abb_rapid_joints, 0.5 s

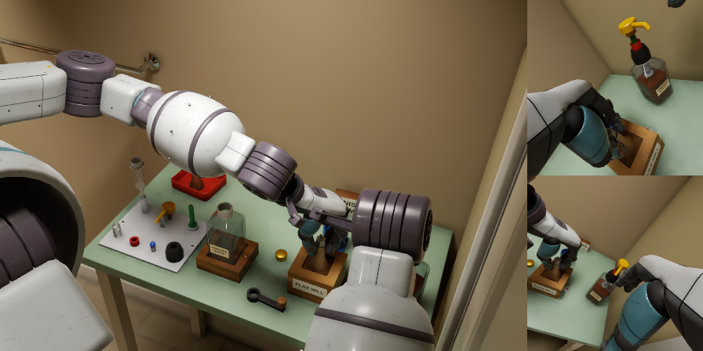R joints 4 48 29 131 53 -91 14, 484 -479 255, 0 0 -100, 100 0 0, 119, tips 21 -14 152, 30 130 154, 6 130 155. L joints 87 4 -95 95 38 -72 73, 599 -297 126, 0 0 -100, -90 44 0, 14, tips 21 -40 153, 34 -72 154, 9 -77 155. Torso joints 540. Camera -100 -635 918, 65 44 -62, 57 -82 0
T_ROB_R: MoveAbsJ [4.5,48.3,28.8,130.8,53.3,-90.9,14.2], vmax, fine, tool0;
T_ROB_R: g_MoveTo 119.0;
T_ROB_R: Set_thumb [21.3,-13.5,151.9];
T_ROB_R: Set_index [30.0,129.6,153.6];
T_ROB_R: Set_middle [5.7,130.2,154.5];
T_ROB_L: MoveAbsJ [87.0,4.4,-95.1,95.1,38.1,-71.9,72.9], vmax, fine, tool0;
T_ROB_L: g_MoveTo 14.2;
T_ROB_L: Set_thumb [21.2,-39.9,153.1];
T_ROB_L: Set_index [33.7,-72.5,154.2];
T_ROB_L: Set_middle [8.6,-76.7,154.6];
Set_torso [539.8];

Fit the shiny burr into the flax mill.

T_ROB_L: g_MoveTo 27.2;
T_ROB_L: Set_thumb [21.2,-32.1,152.7];
T_ROB_L: Set_index [34.0,-83.4,153.9];
T_ROB_L: Set_middle [8.6,-85.2,154.6];
